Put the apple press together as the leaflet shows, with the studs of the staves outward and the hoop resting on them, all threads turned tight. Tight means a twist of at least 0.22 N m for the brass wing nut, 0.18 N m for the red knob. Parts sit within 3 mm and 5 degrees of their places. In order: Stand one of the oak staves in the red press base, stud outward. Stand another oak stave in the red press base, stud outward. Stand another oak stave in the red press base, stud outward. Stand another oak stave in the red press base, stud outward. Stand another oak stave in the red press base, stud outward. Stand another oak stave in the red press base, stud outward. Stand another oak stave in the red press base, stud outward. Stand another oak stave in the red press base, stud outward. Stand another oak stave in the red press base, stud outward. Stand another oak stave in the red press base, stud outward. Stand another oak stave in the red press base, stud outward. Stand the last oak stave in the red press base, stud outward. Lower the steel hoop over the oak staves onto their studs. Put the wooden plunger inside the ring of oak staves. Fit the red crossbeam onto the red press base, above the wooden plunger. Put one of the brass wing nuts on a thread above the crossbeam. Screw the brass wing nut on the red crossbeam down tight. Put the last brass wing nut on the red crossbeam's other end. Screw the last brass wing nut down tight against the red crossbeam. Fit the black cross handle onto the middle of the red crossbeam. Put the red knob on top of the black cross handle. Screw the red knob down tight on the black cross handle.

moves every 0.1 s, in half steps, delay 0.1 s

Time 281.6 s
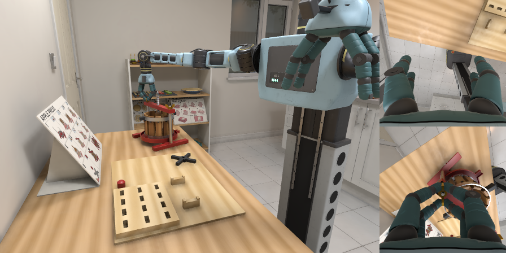C516 R438553571500600500599500484000t519493630i519507630m481507630r481493630e513502555 L556511349500600500448500586112t519566631i519434631m481434631r481566631e627482338

R504494499500546502500
R504494499500546502500
R504494499500546502500
R502494500500546500500
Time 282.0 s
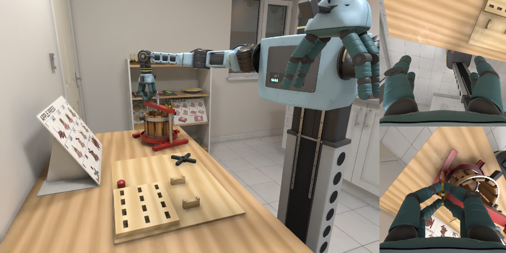C516 R438553571500600500592500460000t519493630i519507630m481507630r481493630e513502556 L555511349500600500448500586112t519566631i519434631m481434631r481566631e627482338

R502494500500544500500
R502494500500532500500
Rt500525484r500537469
hold
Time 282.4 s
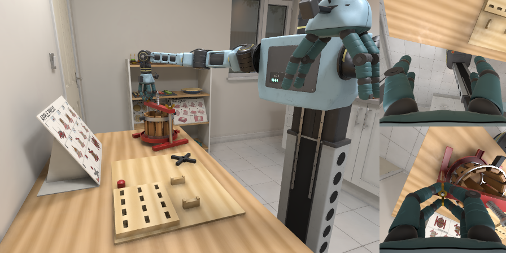C516 R438553571500600500580500440000t519493630i519507630m481507630r481493630e513502555 L556511349500600500448500586112t519566631i519434631m481434631r481566631e627482338

hold
hold
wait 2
R504484499t500520488i500468477m500468476r500531477
R504472499t500508496i500486493m500486493r500513493
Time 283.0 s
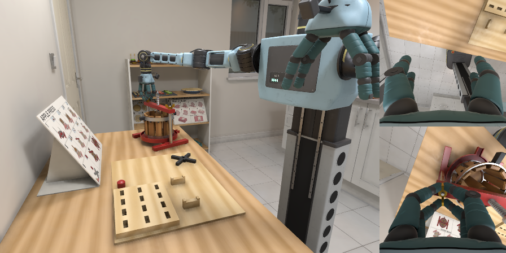C516 R438553571500600500578500437000t519493630i519507630m481507630r481493630e513502555 L556511349500600500448500586112t519566631i519434631m481434631r481566631e627482338

R504464499500490502500t500499500i500501500m500501500r500499500
R504460499500472502500t500497500i500503500m500503500r500497500
R506466499500432502500t500494500i500503499m500503499r500495500
R504484497500390500500t500492501i500507500m500508500r500491501
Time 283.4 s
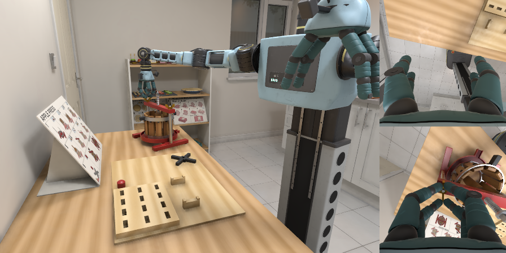C516 R438549571500600500582500443002t518492630i519510631m481509631r481492630e513502556 L556511349500600500448500586112t519566631i519434631m481434631r481566631e627482338

R502498500500362500500t500493501i500507500
R500500500500348500500t500495501
R502500502500342500500i500503500
R504496499500340500500r500498500
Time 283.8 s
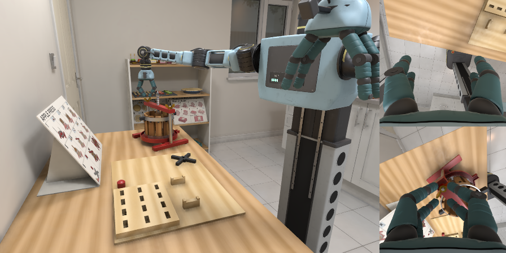C516 R438548571500600500599500512017t518484631i519516631m481516631r481484631e513502555 L555511349500600500448500586112t519566631i519434631m481434631r481566631e627482338

R504496499500340502500m500501500
R504498499500340502500
R504498499500340502500
R504498499500340500500
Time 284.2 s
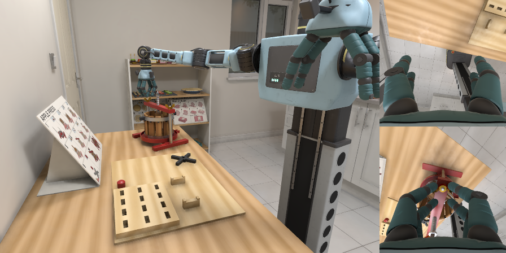C516 R438548571500600500555500583018t518483631i519517631m481517631r481483631e513502555 L556511349500600500448500586112t519566631i519434631m481434631r481566631e627482338

R504498499500340500500t500499500
R502498500500340500500
R502502500500340502500
R502506500500348502500
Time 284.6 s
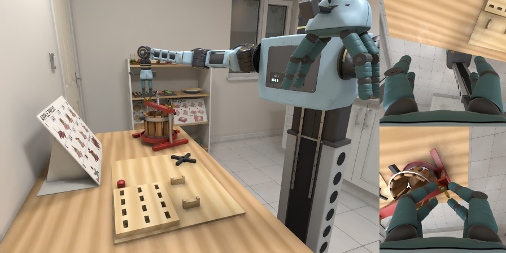C516 R438548571500600500472500596019t518482631i519517631m481517631r481482631e513502555 L556511349500600500448500586112t519566631i519434631m481434631r481566631e627482338

R504518499500388500500
R504528499500436500500t500504500i500495500m500496500r500504500
R504526499
Rt500504500i500495500m500496500r500504500
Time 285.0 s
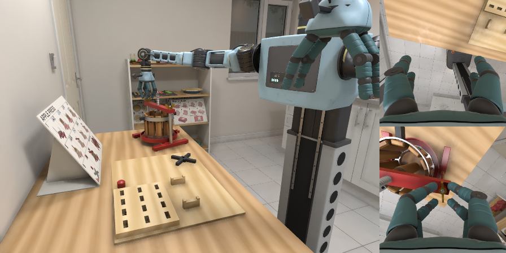C516 R438551571500600500424500565016t518484631i519516631m481516631r481484631e513502555 L556511349500600500448500586112t519566631i519434631m481434631r481566631e627482338

Rt500504500i500495500m500496500r500504500
Rt500504500i500495500m500496500r500504500
R504498497t500504500i500495500m500496500r500504500
Rt500504500i500495500m500496500r500504500
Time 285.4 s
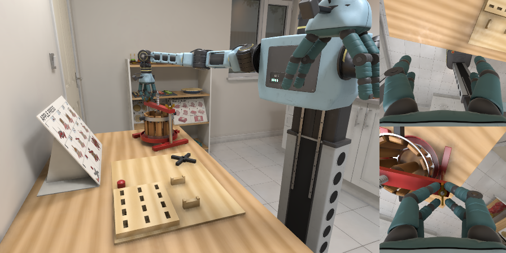C516 R438553571500600500423500563005t518489631i519510631m481511631r481488631e513502555 L556511349500600500448500586112t519566631i519434631m481434631r481566631e627482338

Rt500504500i500497500m500496500r500504500
Rt500501500i500500499m500496500r500504500
Rt500505498i500491496m500493497r500507497
Rt500515492i500474485m500477487r500523487
Rt500525484i500462472m500464473r500535474
R504498499500504500500t500527482i500460467m500462469r500538469
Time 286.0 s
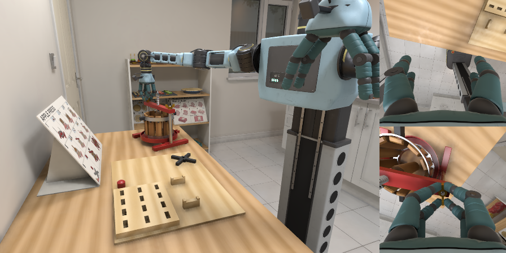C516 R438553571500600500423500563000t518492631i519508631m481508631r481492631e513502556 L556511349500600500448500586112t519566631i519434631m481434631r481566631e627482338

R504496499500526500500i500461468
R504496499500554500500m500463470r500537470
R504496499500576500500t500525483
R504496499500586500500
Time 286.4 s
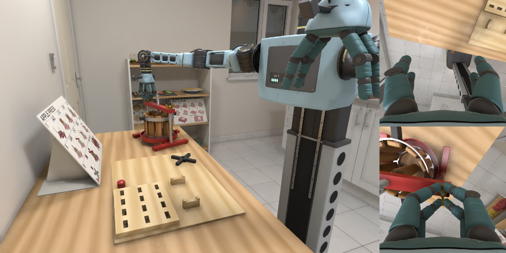C516 R438553571500600500430500571000t518493630i519507631m481507630r481493630e513503556 L556511349500600500448500586112t519566631i519434631m481434631r481566631e627482338

R504496499500590500500
R504496499500592500500
R504496499500592500500
R504496497500592500500e498494500
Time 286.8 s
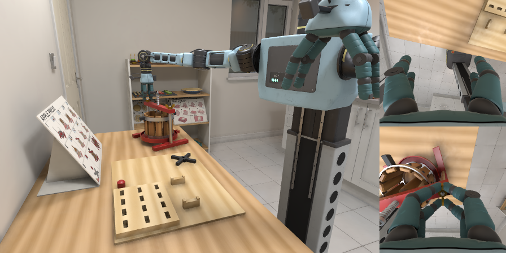C516 R438553571500600500471500596000t518493630i519506631m481507630r481493630e513503555 L556511349500600500448500586112t519566631i519434631m481434631r481566631e627482338

R502496498500592500500
R502496498500592500500
R504496499500592500500
R504496499500590500500i500463470r500536471
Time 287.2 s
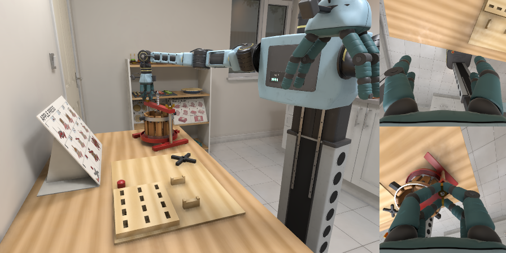C516 R438553571500600500520500598000t518492630i519505630m481507630r481494630e513502555 L556511349500600500448500586112t519566631i519434631m481434631r481566631e627481338

R502496500502580500500
R502496500502566500500
R504498499500500500500i500465472m500461469r500534473
hold
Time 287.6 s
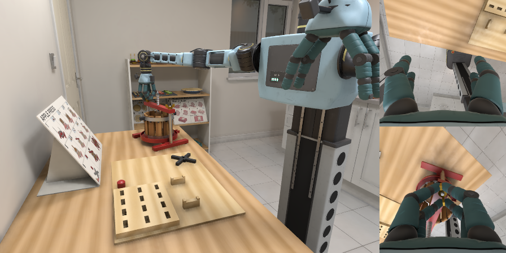C516 R438553571500600500556500583000t518490630i519504630m481509631r481495630e513502555 L556511349500600500448500586112t519566631i519434631m481434631r481566631e627481338

hold
hold
Rt501527483i500464470m500462469r500535471
Rt501526484i500465472m500463471r500534473
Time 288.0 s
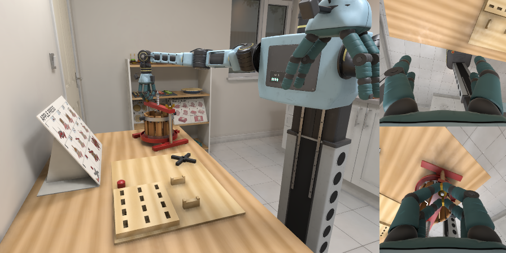C516 R438553571500600500552500585000t518491630i519505630m481507630r481494630e513502555 L556511349500600500448500586112t519566631i519434631m481434631r481566631e627481338

Rt500513494i500481490m500480489r500519490
Rt499500500i500501500m500501500r500499500
Rt500498500i500502500m500502500r500498500
Rt500496500i500504500m500504500r500496500
Rt500492500i500511500m500508500r500491500
Rt500491501i500513500m500509500r500490500
Rt500496501i500509500m500506500r500493500
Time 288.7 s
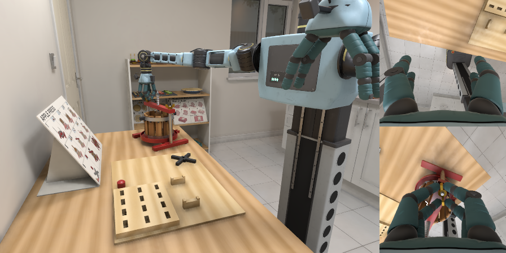C516 R438553571500600500552500585008t518487630i519510631m481512631r481489631e513502555 L556511349500600500448500586112t519566631i519434631m481434631r481566631e627481338

Ri500503500
R504496499
hold
R504476499
R504446497500498500500t500498500i500501500m500501500r500499500
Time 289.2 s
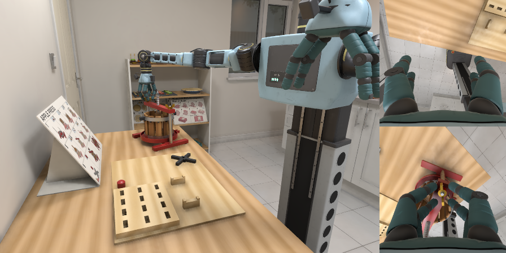C516 R438553571500600500552500585020t518482631i519518631m481518631r481482631e513502555 L556511349500600500448500586112t519566631i519434631m481434631r481566631e627481338

R513414480500488500500t500489500i500510500m500510500r500490500
R529390453500474500500
R548392419500462502500
R569410388500452500500m500504500r500496500
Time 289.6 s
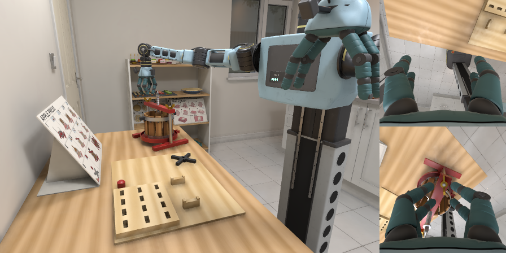C516 R439543569500600499548500588034t518474631i519524631m481524631r481476631e514500556 L555511349500600500448500586112t519566631i519434631m481434631r481566631e627481338

R582442366500444500500
R592470352500438498500
R593496348499434496500
R595512345497430496500
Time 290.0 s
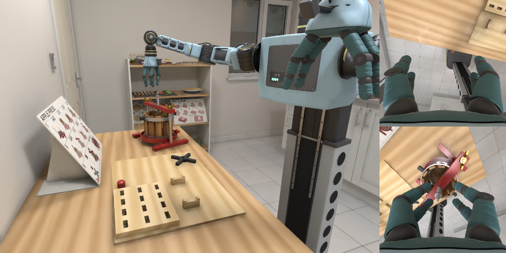C516 R450531550498600501522499598040t518472631i519528631m481528631r481472631e523495563 L556511349500600500448500586112t519566631i519434631m481434631r481566631e627481338

R595528345497428496500
R593538348497426496500
R592548350497424496500
R590558352497424496500
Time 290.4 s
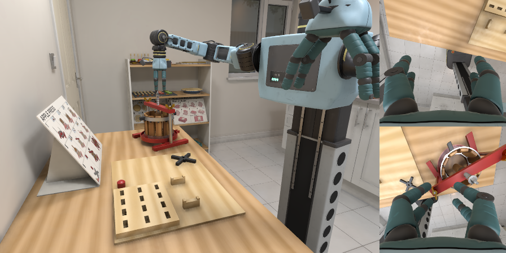C516 R463534526498600502484498599040t518471631i519528631m481528631r481472631e528493566 L556511349500600500448500586112t519566631i519434631m481434631r481566631e627481338

R587570357497426496500
R583582361497426496500
R581596370497430496500
R576606377498432498500
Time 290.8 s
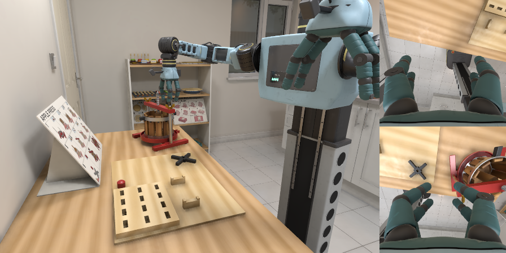C516 R476544504499600502447498584040t518471631i519528631m481528631r481472631e523496563 L556511349500600500448500586112t519566631i519434631m481434631r481566631e627481338

R568622390498436498500
R560636403496440499500e447556450
R547644426496446499500
R535642450496454499500
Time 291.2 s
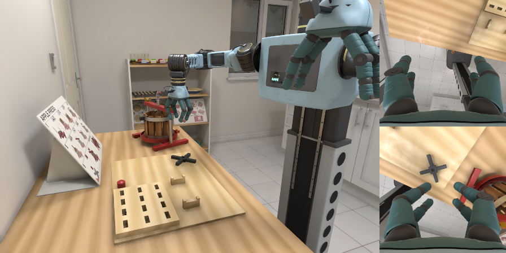C516 R486562486500600501421499561040t518471631i519528631m481528631r481472631e514504556 L556511349500600500448500586112t519566631i519434631m481434631r481566631e627481338

R524614472498468500500
R514574488
hold
hold
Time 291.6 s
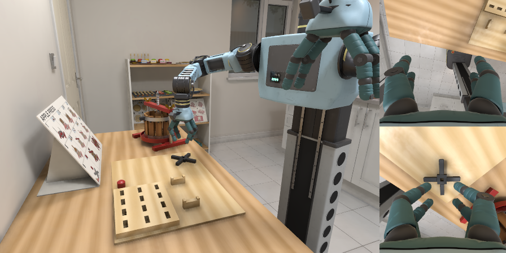C516 R490581479500600501410500544040t518471631i519528631m481528631r481472631e510511551 L556511349500600500448500586112t519566631i519434631m481434631r481566631e627481338

hold
hold
hold
hold
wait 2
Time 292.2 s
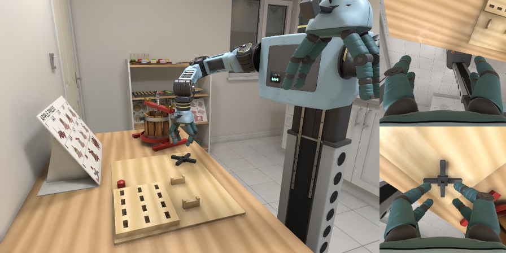C516 R490583479500600500410500543040t518471631i519528631m481528631r481472631e510511551 L556511349500600500448500586112t519566631i519434631m481434631r481566631e627481338

R500500502
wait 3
R502532502
R502566502
R502588502
R502590500
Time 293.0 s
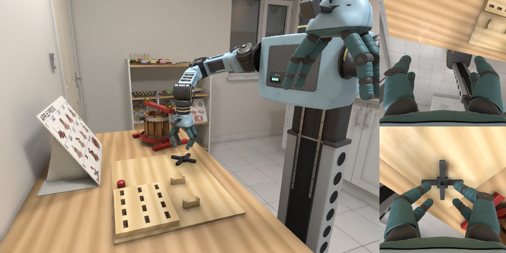C516 R490589479500600500410500543040t518471631i519528631m481528631r481472631e510513550 L556511349500600500448500586112t519566631i519434631m481434631r481566631e627481338

R502574500
R504556501t500505500i500495500m500495500r500505500
R504532501
R502516502t500505500i500495500
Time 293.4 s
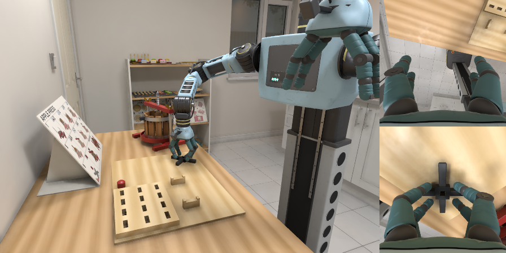C516 R490600479500600500410500543036t518474631i519526631m481526631r481474631e509518548 L556511349500600500448500586112t519566631i519434631m481434631r481566631e627481338

Rt500505500i500495500m500496500r500504500
Rt500505500i500495500m500496500r500504500
Rt500505500i500495500m500496500r500504500
Rt501500500i500499500m500496500r500504500
Rt500502499i500497499m500499500r500501500
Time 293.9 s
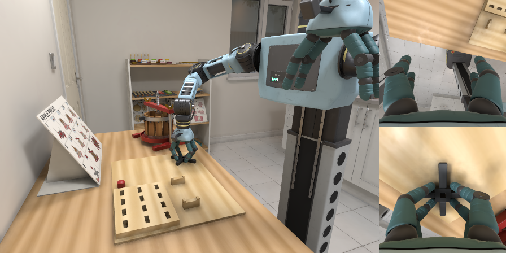C516 R490602479500600500410500543026t518479631i519521631m481521631r481479631e509518548 L556511349500600500448500586112t519566631i519434631m481434631r481566631e627481338

Rt500505498i500492497m500494498r500506498
Rt500508497i500489496m500491497r500509497
Rt500507498
Ri500490497
R502494502
R502470502
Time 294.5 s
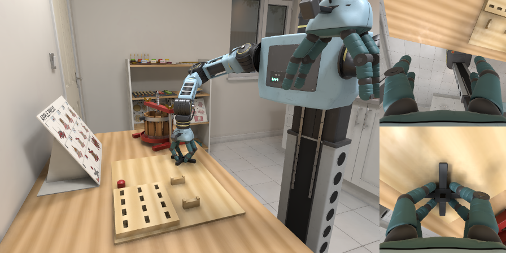C516 R490602479500600500410500543024t519480631i519520631m481520631r481480631e509518548 L556511349500600500448500586112t519566631i519434631m481434631r481566631e627481338

R502446500
R502448500
R502466500
Rt500507498i500488497m500490497r500510497
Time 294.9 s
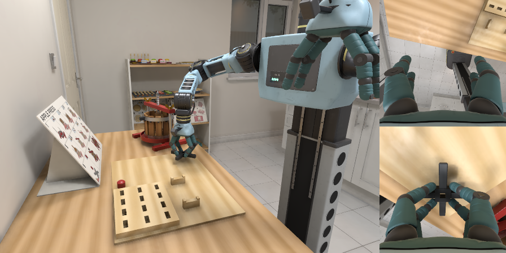C516 R491595479500600500410500543024t519480631i519520631m481520631r481480631e510516549 L556511349500600500448500586112t519566631i519434631m481434631r481566631e627481338

Rt500508498i500487496m500489496r500511496
Ri500486496m500488496r500512496
Rm500489496
B501500500
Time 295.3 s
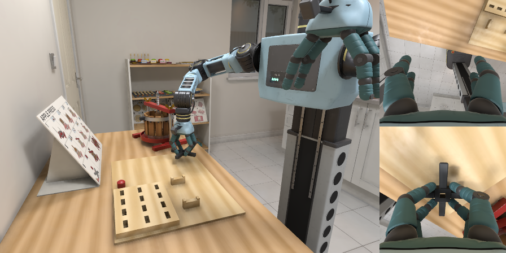C516 R491594479500600500410500543023t519480631i519520631m481518630r481482630e510516549 L556511349500600500448500586112t519566631i519434631m481434631r481566631e627481338

Rt499509497r500508497 B508504500
Ri500491496 B521509500
B533514500
B537515500
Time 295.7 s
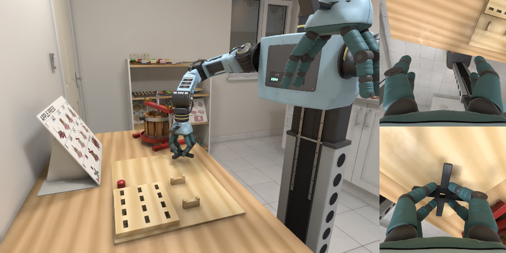C516 R488594475499600499410500543018t519482630i519516630m481517630r481483630e507516546 L553510346500600499448500586112t519566631i519434631m481434631r481566631e624481335

B533514500
R502498502500502500500t500505499i501493498m501492498r501507498 B520509500
Rt500504499i501495499m501494499r501504499
hold
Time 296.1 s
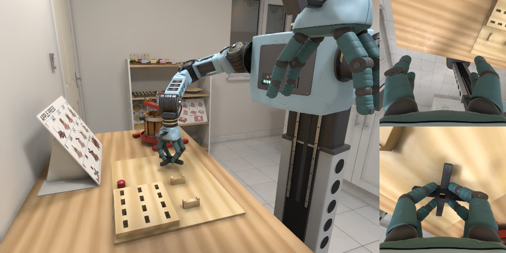C516 R479595462500600501410500543019t519482630i519517630m481518630r481483630e499516534 L543512332501600501448500586112t519566631i519434631m481434631r481566631e616481323

R506496511498500500500t499505499i501493498m501493498r501506498
Rt499506498i501491497m501491497r501508497
Rt499507498i501490496m501490496r501509497
Ri501490497m501490496r501509497
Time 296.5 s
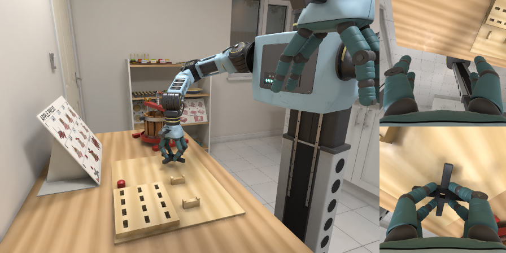C516 R480594465500600500410500543019t519482631i519517630m481518630r481483630e499515535 L545511335500600500448500586112t519566631i519434631m481434631r481566631e617481324

R504498499i501491497m501490496r501509497
Ri501491497m501490497r501509497
hold
hold
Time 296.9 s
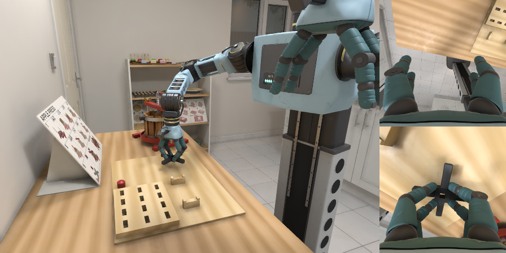C516 R480594464500600500410500543018t519482631i519517630m481518630r481483630e499515535 L545511334500600500448500586112t519566631i519434631m481434631r481566631e617481324

hold
hold
hold
R500470512500502500500
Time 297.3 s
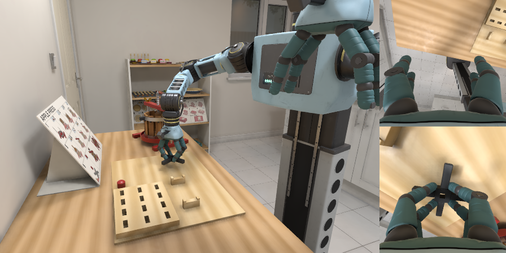C516 R480594464500600500410500543018t519482631i519517630m481518630r481483630e499516534 L545511334500600500448500586112t519566631i519434631m481434631r481566631e616481324

R496440523500506500500
R487404549500510500500
R481384574500512500500
R475374595500516500500
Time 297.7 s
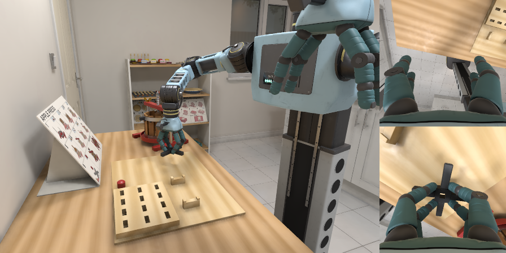C516 R479585468500600500411500546018t519482631i519517630m481518630r481483630e501511538 L545511334500600500448500586112t519566631i519434631m481434631r481566631e617481324

R471374610500518500500i501491497m501490496r501509497
R468376616502520500500
R467380623502522498500
R467384627502522498500
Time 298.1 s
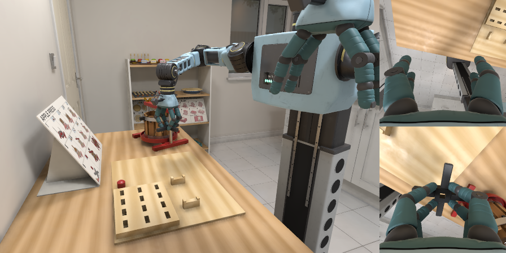C516 R474565485499600500416500555018t519482631i519517630m481518630r481483630e512498548 L545511334500600500448500586112t519566631i519434631m481434631r481566631e616481324

R466388629500522498500e580456534
R464392633500524500500
R465396635500524500500
R463400639502524500500i501491497m501490496r501508497
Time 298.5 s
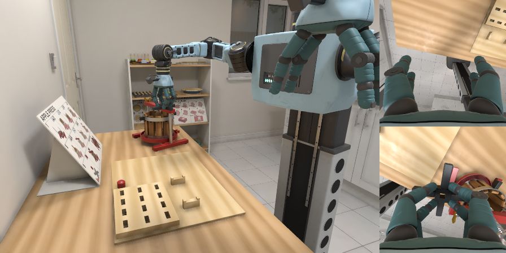C516 R468548505500600499424500565018t519482631i519517630m481518630r481483630e525489554 L545511334500600500448500586112t519566631i519434631m481434631r481566631e616481324

R464404641502522500500i501491497m501490496r501508497
R462410646502520500500i501491497m501490496r501509497
R461420648502518500500i501491497m501490497r501509497
R462446644502516500500i501491497m501490497r501508497
